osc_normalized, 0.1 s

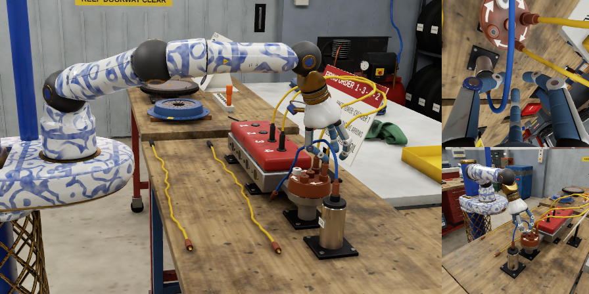R 686 -283 1037, 40 6 -92, 92 -4 40, 30, tips 0 -23 146, 20 12 147, -20 11 147. Base. Camera 150 -1378 1437, 22 92 -31, 97 -22 2

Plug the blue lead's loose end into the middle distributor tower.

[-0.106, 0.030, -0.035, 0.000, 0.000, 0.000, 0.58, 0.000, 0.000, 0.000, 0.000, 0.000, 0.000, 0.000, 0.000, 0.000, 0.000, 0.000, 0.000]
